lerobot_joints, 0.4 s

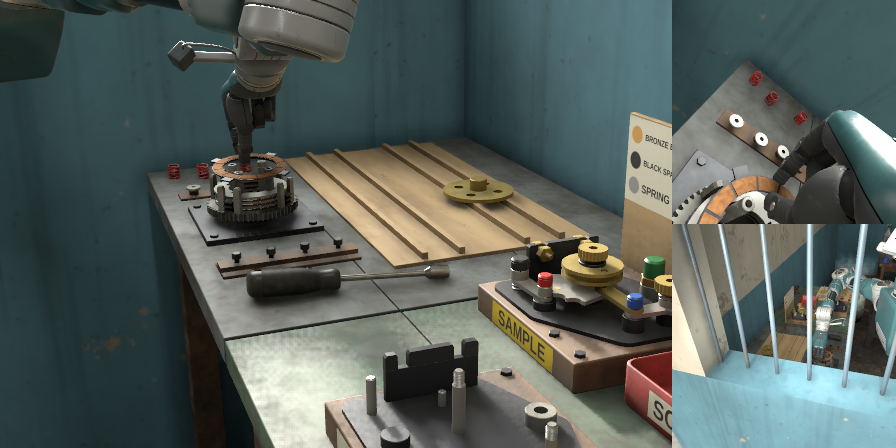R joints 77 67 -100 137 74 -35 -7, 337 -55 81, 5 12 -99, 23 96 13, 1, tips 16 35 124, 16 57 125, 7 45 63, -10 42 56, -22 42 50. Torso joints 671. Base. Camera -208 -1208 411, 49 81 -33, 85 -52 -3
{"j1.pos": 77.4, "j2.pos": 67.5, "j3.pos": -100.2, "j4.pos": 137.5, "j5.pos": 73.9, "j6.pos": -35.1, "j7.pos": -6.6, "grip.pos": 1, "thumb_x.pos": 15.7, "thumb_y.pos": 34.5, "thumb_z.pos": 123.8, "index_x.pos": 16.2, "index_y.pos": 57.0, "index_z.pos": 125.0, "middle_x.pos": 6.5, "middle_y.pos": 44.9, "middle_z.pos": 63.0, "ring_x.pos": -9.9, "ring_y.pos": 42.3, "ring_z.pos": 55.9, "little_x.pos": -21.9, "little_y.pos": 41.9, "little_z.pos": 50.5, "t1.pos": 670.6, "forward.pos": 0.0, "left.pos": 0.0, "turn_left.pos": 0.0}

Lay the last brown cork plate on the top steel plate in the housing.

{"j1.pos": 74.8, "j2.pos": 66.3, "j3.pos": -101.1, "j4.pos": 136.2, "j5.pos": 69.6, "j6.pos": -34.3, "j7.pos": -5.5, "grip.pos": 0, "thumb_x.pos": 17.0, "thumb_y.pos": 46.5, "thumb_z.pos": 119.8, "index_x.pos": 17.6, "index_y.pos": 45.8, "index_z.pos": 120.8, "middle_x.pos": 6.5, "middle_y.pos": 44.9, "middle_z.pos": 63.0, "ring_x.pos": -10.0, "ring_y.pos": 42.5, "ring_z.pos": 55.8, "little_x.pos": -21.5, "little_y.pos": 42.0, "little_z.pos": 50.3, "t1.pos": 670.6, "forward.pos": 0.0, "left.pos": -0.1, "turn_left.pos": 0.0}
